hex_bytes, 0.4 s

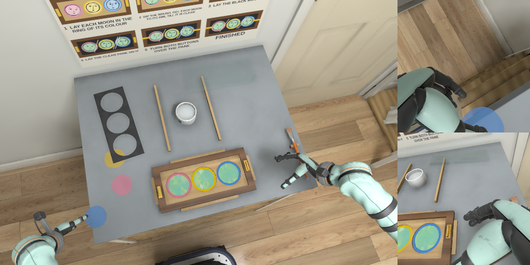R 294 836 206, -74 63 -23, 5 39 92, 81, tips 13 -10 103, 18 89 104, 3 90 105. L -303 960 76, 61 57 56, 60 -79 14, 32, tips 13 -9 105, 13 -70 105, 5 -37 63. Base. Camera 980, 6 93 36, 100 -6 0

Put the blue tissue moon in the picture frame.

8008008008008008000008008008008008008008008008007B97C788462F86E7079A4800800800800800800800800800800800800
